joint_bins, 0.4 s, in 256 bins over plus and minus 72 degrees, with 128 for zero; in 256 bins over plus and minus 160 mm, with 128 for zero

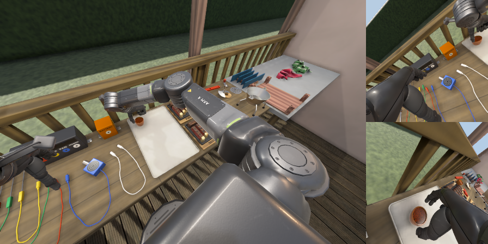R joints 87 15 -108 59 -119 86 -63, 619 -189 69, 0 0 -100, 41 -91 0, 67, tips 15 6 124, 24 87 125, 6 87 125, -10 40 66, -21 39 60. L joints 91 49 -82 131 57 -90 80, 418 145 234, 0 0 -100, -100 1 0, 96, tips 15 12 123, 21 -106 124, 4 -106 125, -13 -107 122, -28 -104 102. Torso joints 282. Base. Head -41 47. Camera 77 -51 610, 48 -45 -76, -65 -76 3

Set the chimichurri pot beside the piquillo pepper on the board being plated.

128 127 128 126 128 128 127 176 128 128 128 128 128 128 128 128 128 128 128 128 128 128 128 128 128 128 128 128 128 128 255 128 128 128 128 128 128 128 128 128 128 128 128 128 128 128 128 128 128 128 128 128
